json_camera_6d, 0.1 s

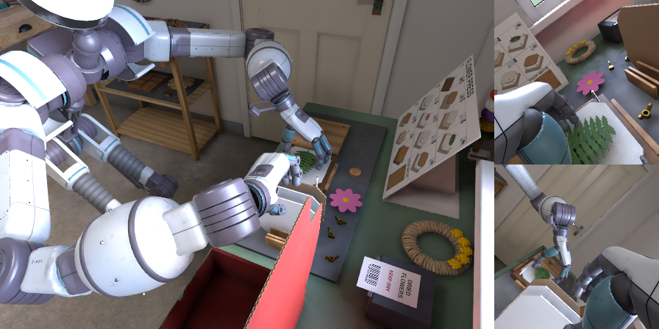R 80 62 723, 42 44 79, 30 -89 34, 46, tips 21 25 153, 30 91 155, 6 92 154. L 171 -19 1021, 8 74 67, -87 -28 41, 81, tips 21 -7 153, 30 -109 155, 6 -107 155. Base. Camera 740, -7 -74 -67
{"right": {"position": [0.080, 0.062, 0.723], "rotation": [-0.856, -0.098, 0.507, 0.301, -0.892, 0.337], "gripper": 0.046, "thumb": [0.021, 0.025, 0.153], "index": [0.030, 0.091, 0.155], "middle": [0.006, 0.092, 0.154]}, "left": {"position": [0.171, -0.019, 1.021], "rotation": [-0.491, 0.610, -0.622, -0.867, -0.277, 0.414], "gripper": 0.081, "thumb": [0.021, -0.007, 0.153], "index": [0.030, -0.109, 0.155], "middle": [0.006, -0.107, 0.155]}, "base": [0.000, 0.000, 0.000]}

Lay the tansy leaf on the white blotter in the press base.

{"right": {"position": [0.080, 0.063, 0.723], "rotation": [-0.856, -0.098, 0.507, 0.301, -0.892, 0.337], "gripper": 0.047, "thumb": [0.021, 0.025, 0.153], "index": [0.030, 0.091, 0.155], "middle": [0.006, 0.091, 0.155]}, "left": {"position": [0.171, -0.019, 1.021], "rotation": [-0.491, 0.610, -0.621, -0.867, -0.277, 0.414], "gripper": 0.082, "thumb": [0.021, -0.007, 0.153], "index": [0.030, -0.110, 0.155], "middle": [0.006, -0.108, 0.155]}, "base": [0.000, 0.000, 0.000]}
